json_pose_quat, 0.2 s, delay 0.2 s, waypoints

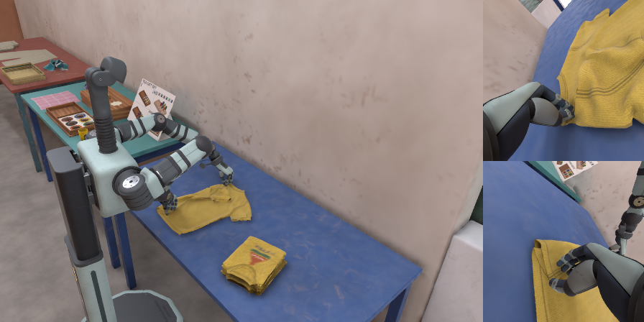R 281 50 32, -2 7 -100, 71 71 4, 23, tips 11 21 104, 18 57 106, 3 57 105, -11 58 103. L 630 111 18, -1 -4 -100, -56 83 -3, 0, tips 12 -34 104, 18 -41 105, 3 -40 105, -10 -38 102. Base. Camera -253 -1327 1151, 48 71 -51, 83 -55 2
{"right": {"position": [0.281, 0.050, 0.032], "rotation": [0.025, -0.381, -0.924, -0.030], "gripper": 0.023, "thumb": [0.011, 0.021, 0.104], "index": [0.018, 0.057, 0.106], "middle": [0.003, 0.057, 0.105], "ring": [-0.011, 0.058, 0.103]}, "left": {"position": [0.630, 0.111, 0.018], "rotation": [0.010, 0.295, -0.955, 0.018], "gripper": 0.000, "thumb": [0.012, -0.034, 0.104], "index": [0.018, -0.041, 0.105], "middle": [0.003, -0.040, 0.105], "ring": [-0.010, -0.038, 0.102]}, "base": [0.000, 0.000, 0.000]}

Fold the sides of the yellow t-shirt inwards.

{"right": {"position": [0.282, 0.050, 0.027], "rotation": [0.021, -0.381, -0.924, -0.028], "gripper": 0.022, "thumb": [0.011, 0.021, 0.103], "index": [0.018, 0.058, 0.106], "middle": [0.003, 0.057, 0.106]}, "left": {"rotation": [0.012, 0.292, -0.956, 0.019], "thumb": [0.019, -0.073, 0.078], "index": [0.013, -0.015, 0.089], "middle": [0.005, -0.027, 0.097], "ring": [-0.011, -0.039, 0.102]}}
